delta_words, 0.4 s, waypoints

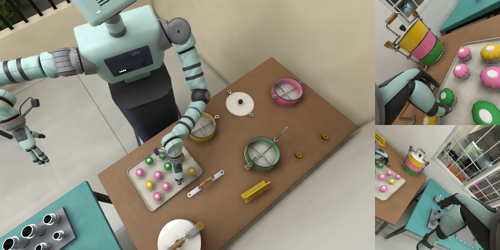R -550 687 245, 0 100 0, 36 0 -93, 81, tips 13 -10 103, 18 89 104, 3 90 105. L -93 969 197, 0 100 0, -24 0 97, 29, tips 13 -10 104, 13 -68 105, 5 -36 62. Base. Camera 1020, -5 90 43, 100 6 0

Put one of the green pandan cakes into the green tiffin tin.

R near 1 tipaway 0 L down 16 away 1 cw 1 close 9t500494500i500505500m500499499 B500500500
